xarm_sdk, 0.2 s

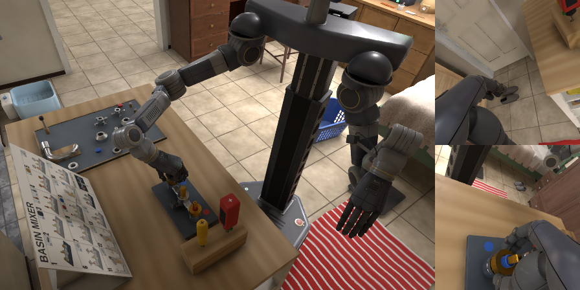R 515 -176 909, 0 1 -100, -68 73 0, 35, tips 15 21 125, 24 71 125, 6 71 126, -10 40 66, -21 39 59. L 346 351 1016, 0 0 -100, -100 0 0, 96, tips 15 12 123, 21 -106 124, 4 -106 125, -13 -107 122, -28 -104 102. Base. Camera 937 320 1693, -58 -43 -70, -62 78 4
right.set_servo_cartesian([514.9, -176.1, 909.0, 179.9, 0.5, -136.9])
right.set_gripper_position(314)
right.move_thumb(15.4, 20.8, 124.5)
right.move_index(24.1, 71.4, 125.4)
right.move_middle(6.3, 71.1, 125.6)
right.move_ring(-9.6, 40.3, 65.6)
right.move_little(-21.1, 38.7, 59.2)
left.set_servo_cartesian([346.3, 350.9, 1016.4, -179.8, 0.0, -90.0])
left.set_gripper_position(850)
left.move_thumb(15.0, 12.0, 123.1)
left.move_index(21.1, -105.7, 124.2)
left.move_middle(4.0, -106.2, 125.3)
left.move_ring(-12.6, -106.9, 121.5)
left.move_little(-28.2, -104.4, 102.2)
base.move(0.0, 0.0, 0.0)

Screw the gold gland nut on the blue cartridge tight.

right.set_servo_cartesian([515.0, -176.5, 908.1, 179.9, 0.2, -136.6])
right.set_gripper_position(176)
right.move_thumb(15.4, 29.1, 122.5)
right.move_index(24.0, 68.0, 125.2)
right.move_middle(6.3, 67.5, 124.1)
right.move_ring(-9.7, 39.5, 64.8)
right.move_little(-21.0, 39.2, 58.3)
left.set_servo_cartesian([346.6, 350.9, 1016.2, -179.8, 0.0, -90.0])
